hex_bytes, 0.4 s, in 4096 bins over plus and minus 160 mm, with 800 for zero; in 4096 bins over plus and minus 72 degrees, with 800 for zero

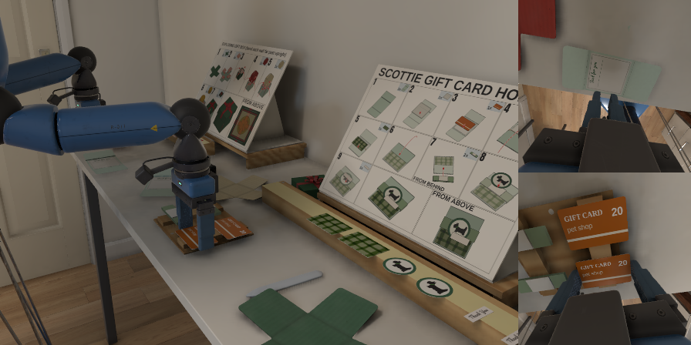R -125 428 822, 0 100 0, 52 1 -85, 85. L -470 385 1289, 0 100 0, 51 0 -86, 16. Base. Camera 452, 0 35 94, 100 1 0

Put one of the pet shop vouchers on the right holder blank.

84E5C06177FD8016FF20F800800800800800800D46800800800
